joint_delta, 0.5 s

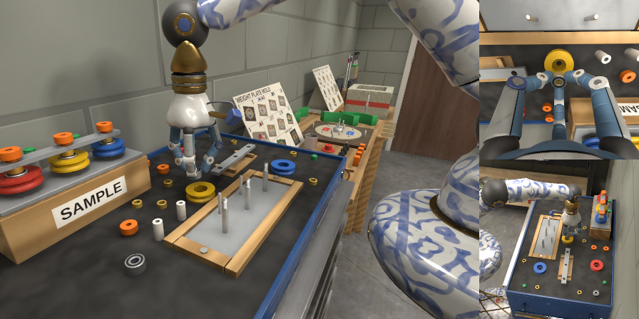R joints 1 40 35 83 -23 65 -23, 550 191 58, -1 1 -100, 50 87 0, 21, tips 0 -19 146, 15 9 146, -16 9 146. Torso joints 574. Base. Camera 234 569 295, 45 -79 -41, -87 -50 1

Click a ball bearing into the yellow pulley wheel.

R499485495537489461515485t500504498i495498498m505496498 B500500500
